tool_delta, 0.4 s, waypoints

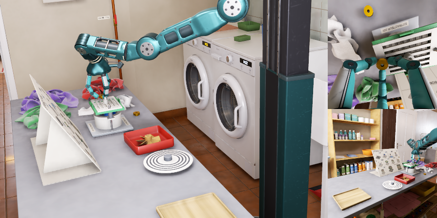R -301 568 1762, 0 100 0, -45 0 -89, 29, tips 0 -24 152, 20 12 151, -19 11 151. Base. Camera 1514, -2 35 94, 100 7 0

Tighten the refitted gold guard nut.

R501500501500500410502t500499500i501500501m498501501 B500500500
